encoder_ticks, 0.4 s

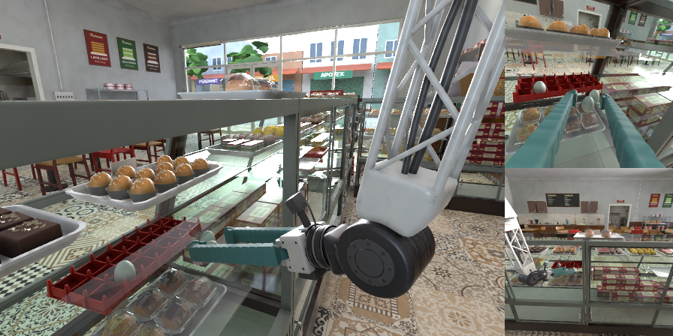R joints 14 29 142 9 -59 -1, 906 -269 60, 86 -35 -38, -38 -93 0, 73. Torso joints 187. Camera 581 208 398, 41 -88 -25, -91 -42 -2
2210,2377,3666,2147,1377,2032,73,187

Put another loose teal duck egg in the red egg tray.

2213,2412,3649,2141,1337,2036,50,187
